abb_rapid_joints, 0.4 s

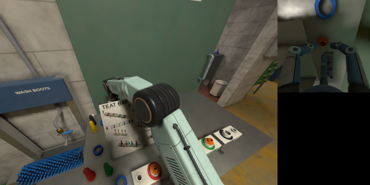R joints -16 31 68 -4 69 52, 561 162 60, 0 0 -100, 82 -57 0, 40, tips 0 -28 146, 24 14 146, -24 14 147. Torso joints 127. Base. Camera 71 179 574, 77 -29 -56, -36 -93 0
MoveAbsJ [-16.5,31.4,68.3,-3.7,69.0,52.2], vmax, fine, tool0;
g_MoveTo 39.7;
Set_thumb [0.0,-27.9,146.4];
Set_index [24.0,13.6,146.2];
Set_middle [-24.1,14.2,146.9];
Set_torso [126.6];
Set_base [0.0,0.0,0.0];

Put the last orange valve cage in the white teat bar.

MoveAbsJ [-17.0,32.1,69.6,-3.8,67.1,52.9], vmax, fine, tool0;
g_MoveTo 29.1;
Set_thumb [0.0,-22.9,146.4];
Set_index [20.0,11.6,146.2];
Set_middle [-19.1,11.2,145.9];
Set_base [-0.1,0.0,0.0];
